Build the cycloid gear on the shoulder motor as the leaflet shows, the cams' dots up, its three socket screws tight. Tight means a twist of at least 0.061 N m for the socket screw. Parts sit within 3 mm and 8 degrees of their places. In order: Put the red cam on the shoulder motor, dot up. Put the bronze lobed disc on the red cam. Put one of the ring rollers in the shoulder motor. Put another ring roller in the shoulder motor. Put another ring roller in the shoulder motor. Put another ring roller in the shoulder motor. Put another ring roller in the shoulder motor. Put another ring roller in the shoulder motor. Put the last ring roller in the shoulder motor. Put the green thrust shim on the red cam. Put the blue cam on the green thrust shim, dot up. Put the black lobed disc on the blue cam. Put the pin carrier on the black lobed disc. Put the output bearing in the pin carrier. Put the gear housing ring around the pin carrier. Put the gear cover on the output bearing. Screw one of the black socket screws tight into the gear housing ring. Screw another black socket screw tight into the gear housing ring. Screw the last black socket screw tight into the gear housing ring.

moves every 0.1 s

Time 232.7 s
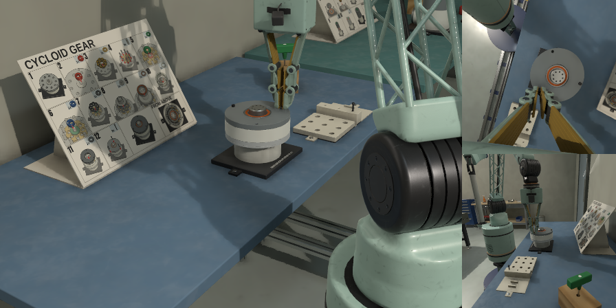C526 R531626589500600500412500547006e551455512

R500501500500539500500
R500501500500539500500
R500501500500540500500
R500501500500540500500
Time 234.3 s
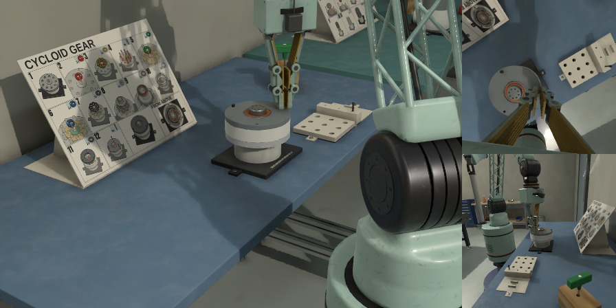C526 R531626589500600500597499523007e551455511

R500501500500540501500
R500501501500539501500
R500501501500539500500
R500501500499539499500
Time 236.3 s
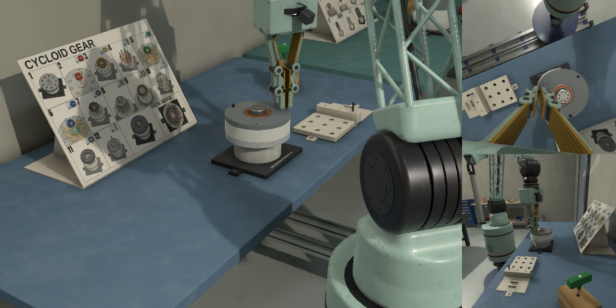C526 R531626589500600500409500458006e551455512

hold
hold
R500501500500499500511
hold
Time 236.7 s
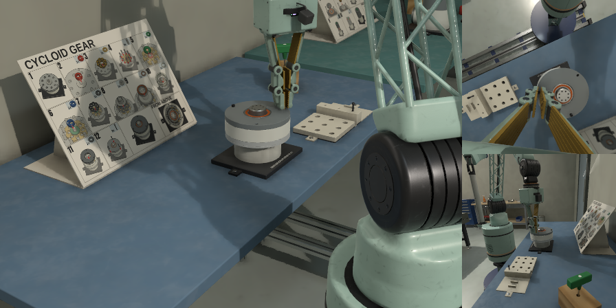C526 R531626589500600500409500458011e551455512

hold
hold
R500500501500500500507
R502493502
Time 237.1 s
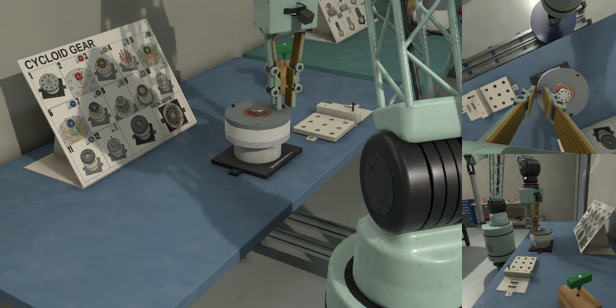C526 R531626589500600500409500459024e551455512

R505485505500498500500
R512487511500488500500
R520496518500475500500
R527506524499468500500
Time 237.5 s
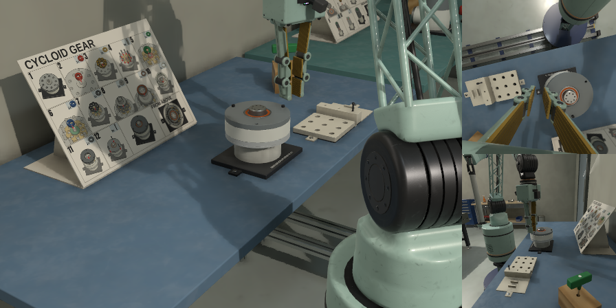C526 R537622595500600500422500437024e554454511

R531510527500467500500
R532512529501467500500
R533511528501466499500
R533511529501466499500
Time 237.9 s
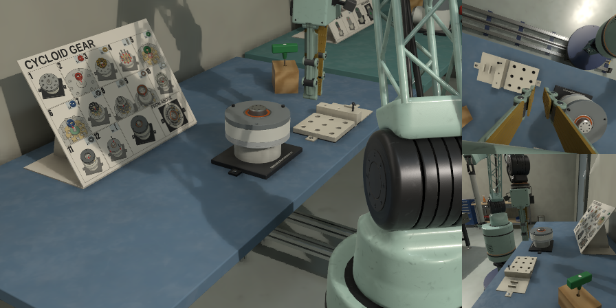C526 R551627607499600499464498407024e560459523

R532511529502466499500
R533512528502466499500
R532511529502466499500
R532512529502467498500
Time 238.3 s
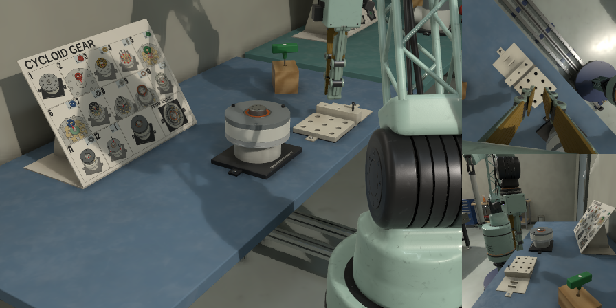C526 R565632620498600499515499401024e567466533

R532511529502467498500
R530511526502469499500
R525509522501474499500
R519506517502480499500
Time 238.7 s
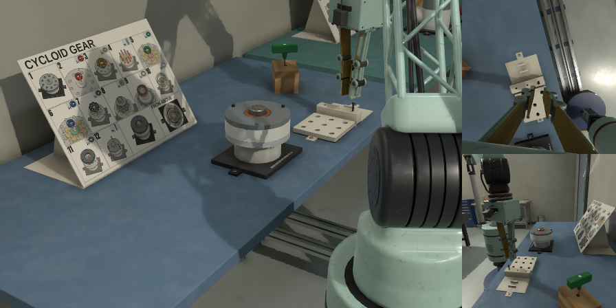C526 R577636631499600499556499417024e573473543

R513505512502487499500
R508503506502493499500
R502501503501497499500
hold
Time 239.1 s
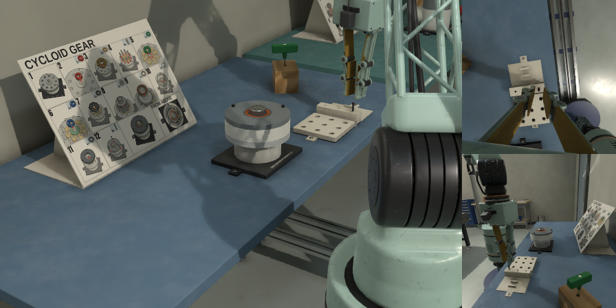C526 R580637633499600499564500423024e575475545

R500500500
hold
hold
R499501500500496499500
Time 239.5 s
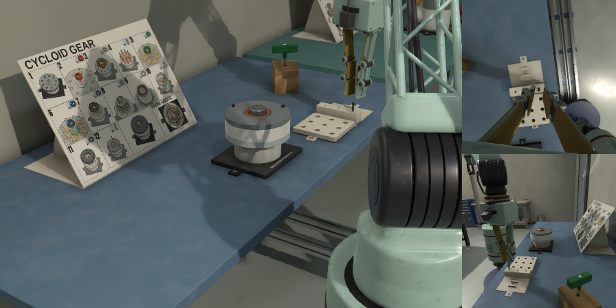C526 R580637633500600500565500424024e575474545

R499502500500490500500
R500504500500484500500
R501505500500481500500
R499507500500483500500
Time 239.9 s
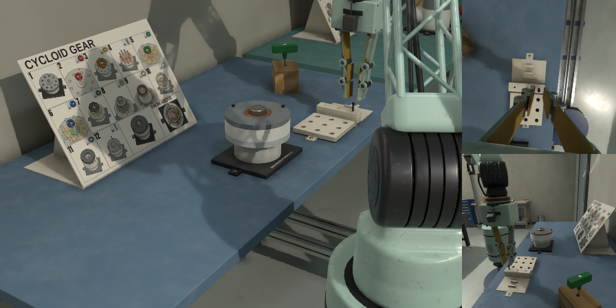C526 R580639633500600500581500442024e575475546

R500508500500487500500
R500510500500493500500
R500510500501498500476
R500506500
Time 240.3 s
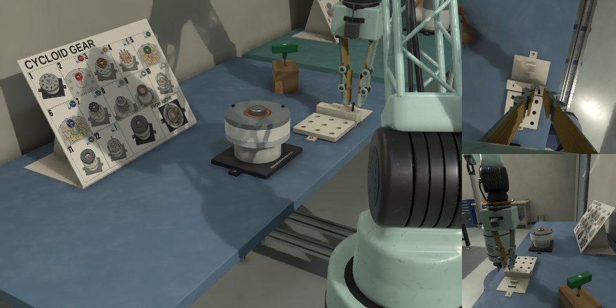C526 R580643633500600500586500449019e575477548

R500501499500500500500
hold
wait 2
R500499500
R500490500
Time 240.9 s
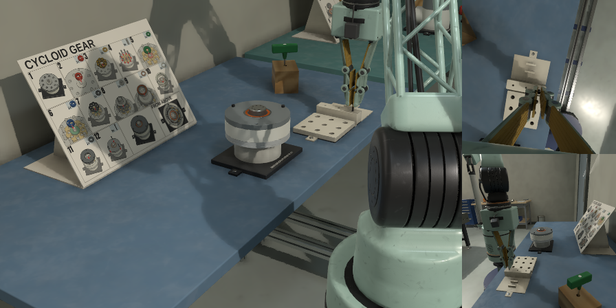C526 R580643633500600500586500449007e575477548

R500478500
R498462498
R495455495500497500500
R490465490499484500500
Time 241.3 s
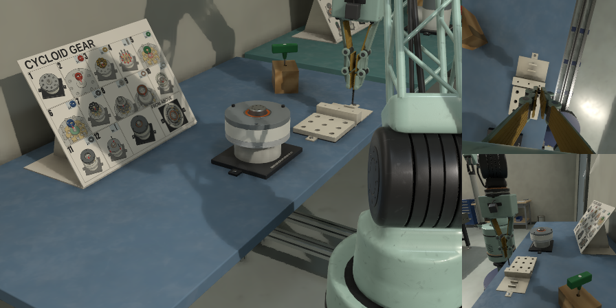C526 R579628632500600501587501451007e574470539

R485482485499471500500
R481493482499465500500
R480493479499465500500
R479493479499465500500
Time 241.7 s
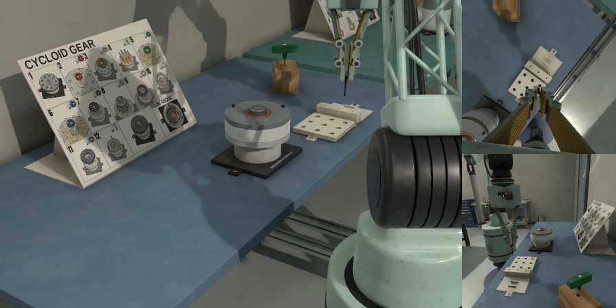C526 R572622624500600501600500498007e570464531

R479494478499465500500
R479494478499465500500
R480494479498465501500
R480493478498465501500
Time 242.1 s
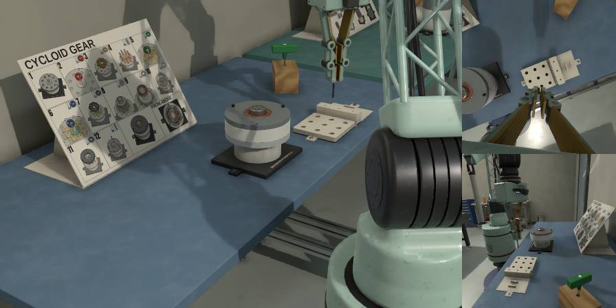C526 R562620615501600501586499550007e565460523

R480493479499465501500
R479493479499465500500
R479494479499465500500
R479494479499465501500
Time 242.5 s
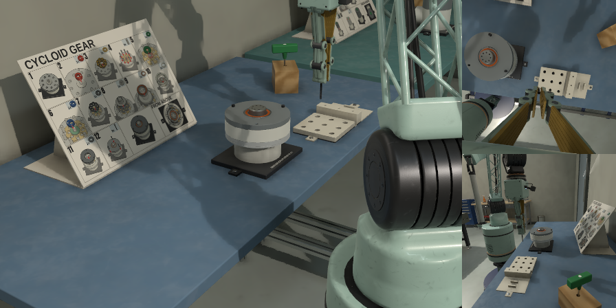C526 R553617605501600501548498588007e561455515

R479493478498465501500
R479493478498465501500
R480494478499465500500
R480494479499465501500
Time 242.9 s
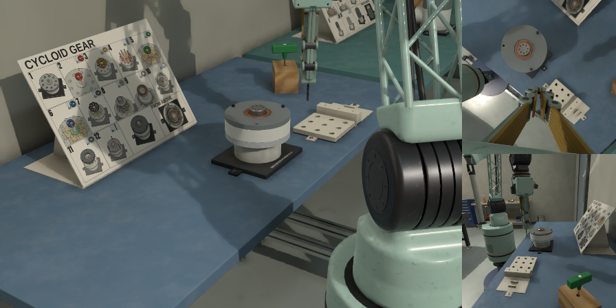C526 R544614596501600501495499600007e558452507

R479493478499465501500
R479493478498465501500
R479493479499465501500
R479494479499465501500
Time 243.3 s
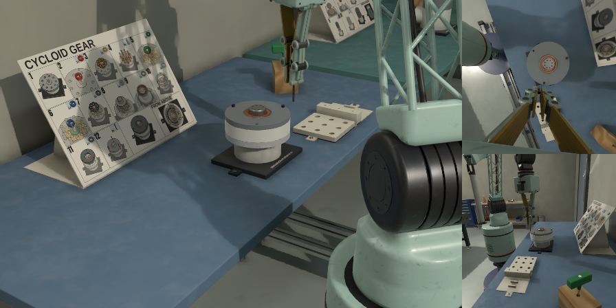C526 R535611586501600501444499583007e555449499

R480494478499465501500
R479494478498465500500
R479494479498465500500
R480494480499465501500
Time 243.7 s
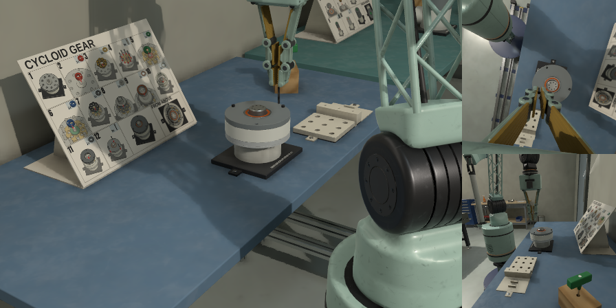C526 R526608577501600501409501542007e553447491

R481494480499465501500
R483497482499466501500
R485501484498469501500
R487506486498476501500
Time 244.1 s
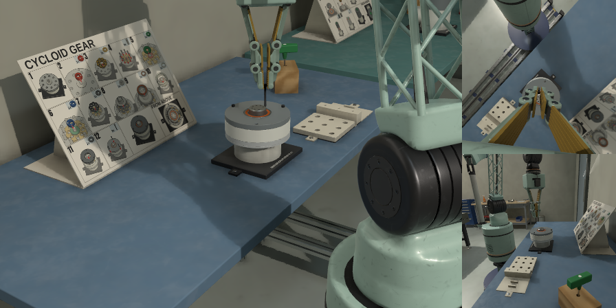C526 R518607568501600501400501491007e551445485

R488510489499484501500
R492514492499492501500
R496514496
R499509499
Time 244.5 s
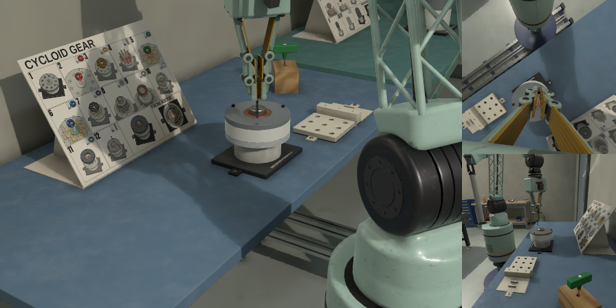C526 R514612565501600500403501476007e549446487

R500502499500500501500
R500500500
hold
hold
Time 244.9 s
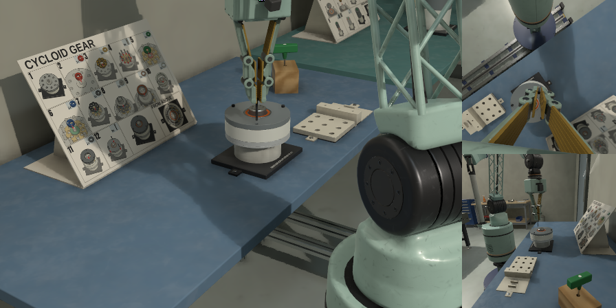C526 R514613565500600500403500476007e549446488

hold
R500504500
R501510500
R500515500
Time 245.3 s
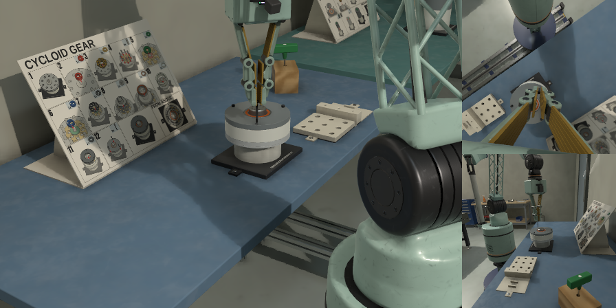C526 R515615565500600500403500476007e548447489

R500517500
R500519500
R500519500
R500515500
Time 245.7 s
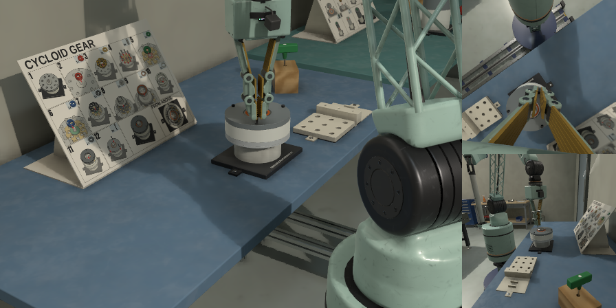C526 R515624565500600499403500476007e545449495

R500510500
R500505500
hold
hold
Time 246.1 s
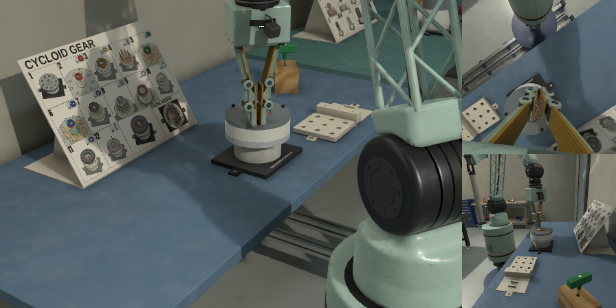C526 R514626565500600500403500476007e545450497

hold
R500501500500517500500
R500501500500534500500
R500501500500539500500
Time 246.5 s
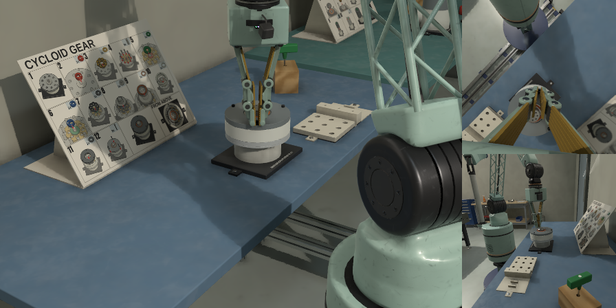C526 R514626565500600500400500501007e545450497

R500501500500539500500
R500501500500539500500
R500501500500539500500
R500501500500540500500
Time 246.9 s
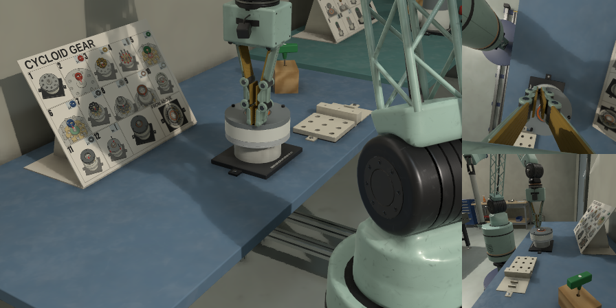C526 R514626565500600500418500557007e545450497

R500501500500540500500
R500501500500539500500
R500501500500539500500
R501501500500539500500
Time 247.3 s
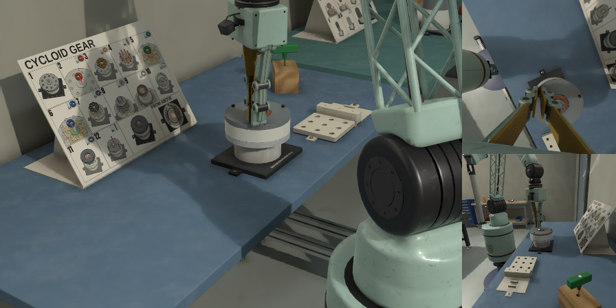C526 R514626565500600501466500594007e544450497

R501501500500539500500
R501501500500539500500
R500501500499539500500
R500501500499539500500
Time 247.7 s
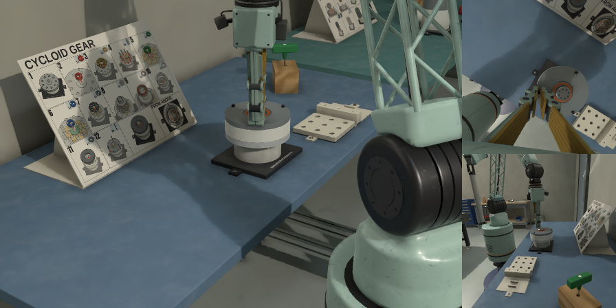C526 R514626565500600500525500597007e544450497

R500501500500539500500
R501501500501539500500
R501501500500539500500
R500501500499539500500
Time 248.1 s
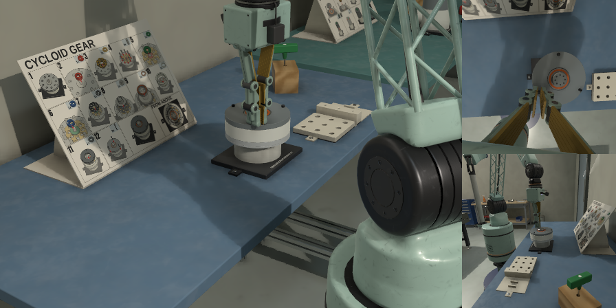C526 R514626565500600501576500565007e545450497

R500501500499539500500
R500501500500539500500
R500501500500539500500
R500501500500539500500
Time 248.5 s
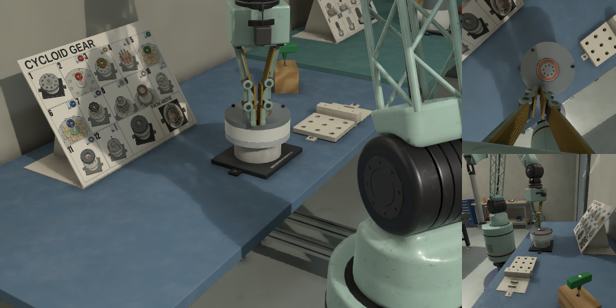C526 R514626565500600500599500510007e544450497

R500501500500539500500
R500500500500539500500
R500500500500539500500
R500501500500539500500
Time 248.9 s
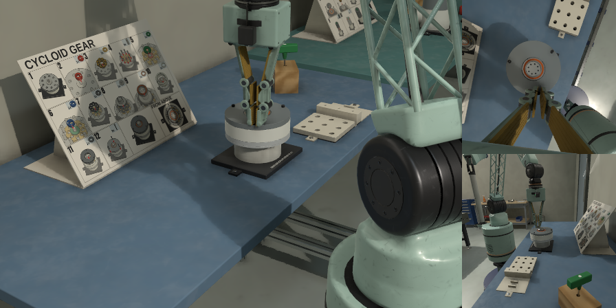C526 R514626565500600500588500452007e544450497

R500501500500539500500
R500500500500539500500
R500500500500539500500
R500500500500538500500
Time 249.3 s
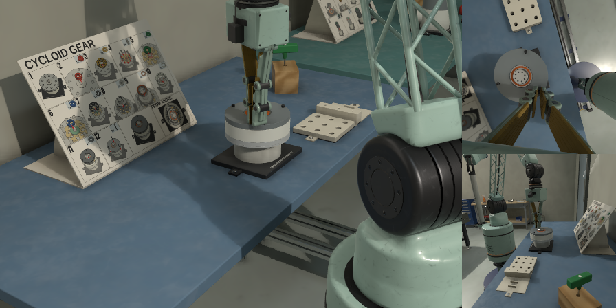C526 R514626565500600500545500411007e544450497

R500500500500539500500
R500500500500539500500
R500500500500539500500
R500500500500538500500
